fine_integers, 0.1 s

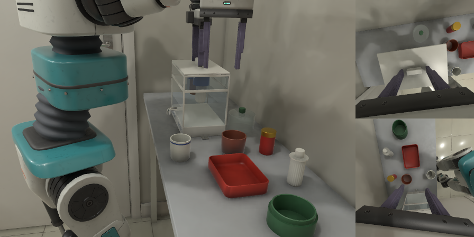R 352 -217 273, 0 0 -100, -76 65 0, 72. L 459 -2 241, 0 0 -100, -45 -89 0, 76. Base. Camera -216 -767 420, 57 74 -37, 80 -60 2
35184,-21735,27297,-13047,28557,57,7193,45856,-157,24103,30542,-7336,62,7641,0,0,0

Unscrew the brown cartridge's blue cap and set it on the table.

35170,-21736,27301,-13046,28557,56,7193,45841,-158,23718,30537,-7334,75,7641,-2,0,0
